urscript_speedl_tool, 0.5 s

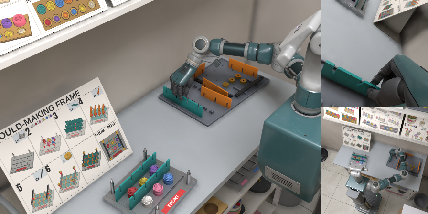R 83 981 1338, -4 100 -3, -76 -5 -65, 0, tips 15 38 124, 16 54 126, 7 43 73, -10 41 64, -21 39 58. Base. Camera 1034, 0 61 79, 100 1 0

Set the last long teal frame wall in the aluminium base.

speedl(in_tool([-0.001, 0.002, -0.040, 0.00, 0.00, 0.00]), a=5)
rq_move(254)
set_thumb([0.001, 0.003, -0.001])
set_index([0.000, 0.000, 0.000])
set_middle([0.000, 0.000, -0.008])
set_ring([0.000, 0.000, -0.006])
set_little([0.001, 0.000, -0.005])
set_base([0.000, 0.000, 0.000])
